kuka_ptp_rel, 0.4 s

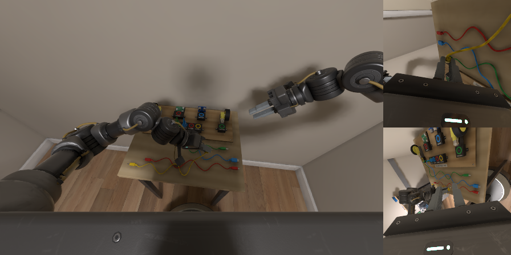R joints 75 63 -68 114 -62 21 -26, 482 -245 1018, 8 70 -71, -9 -70 -71, 25. L joints 52 20 -65 118 -64 -23 -38, 389 -64 896, 1 -73 -68, 36 64 -68, 11. Torso joints 736. Base. Head 0 54. Camera 123 0 1422, 59 0 -81, 0 -100 0

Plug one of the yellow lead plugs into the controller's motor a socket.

R: PTP_REL {A1 -0.18, A2 0.00, A3 -0.07, A4 -0.01, A5 0.13, A6 -0.13, A7 -0.13}
L: PTP_REL {A1 6.18, A2 0.10, A3 1.03, A4 -4.20, A5 -4.91, A6 0.54, A7 50.88}
L: GRIP(0.0)
SET_torso({t1 1.6})
